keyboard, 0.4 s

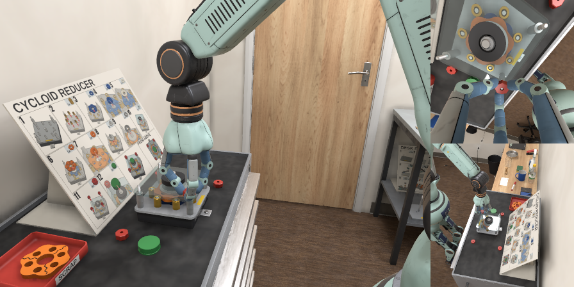R -52 332 578, 0 100 -1, 97 0 -24, 18, tips 0 -16 145, 11 12 144, -19 4 145. Base. Camera 1380, 0 37 93, 100 0 0

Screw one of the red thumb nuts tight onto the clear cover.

> q10 z7 thumb 0 -24 11 index 26 14 15 middle -29 17 18
